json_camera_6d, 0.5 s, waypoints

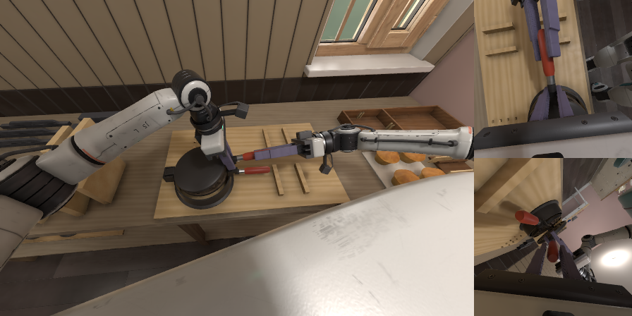R 65 -10 482, -98 17 10, -7 17 -98, 34. L -20 15 505, 25 55 80, 8 81 -58, 18. Base. Head -19 54. Camera 534, 0 -59 -81
{"right": {"position": [0.065, -0.010, 0.482], "rotation": [0.186, 0.970, 0.155, -0.074, 0.171, -0.983], "gripper": 0.034}, "left": {"position": [-0.020, 0.015, 0.505], "rotation": [0.964, -0.209, -0.163, 0.077, 0.808, -0.584], "gripper": 0.018}, "base": [0.000, 0.000, 0.000], "head": [-0.330, 0.943]}

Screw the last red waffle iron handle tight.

{"right": {"position": [0.065, -0.010, 0.482], "rotation": [0.141, 0.217, 0.966, 0.143, 0.961, -0.237], "gripper": 0.034}, "left": {"position": [-0.022, 0.013, 0.503], "rotation": [0.962, -0.221, -0.161, 0.086, 0.804, -0.588], "gripper": 0.000}, "base": [0.000, 0.000, 0.001], "head": [-0.330, 0.943]}
